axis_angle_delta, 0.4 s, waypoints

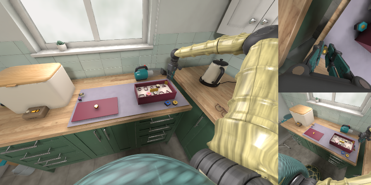R 776 -600 59, 0 0 -100, -17 99 0, 16. Base. Head -20 42. Camera 129 -31 582, 69 -26 -67, -35 -94 0

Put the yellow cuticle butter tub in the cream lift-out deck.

position: -1.0 2.9 5.9; rotation: 0.10 0.08 -0.99 3.1; gripper: 1.0
base: 0.0 0.0 0.0
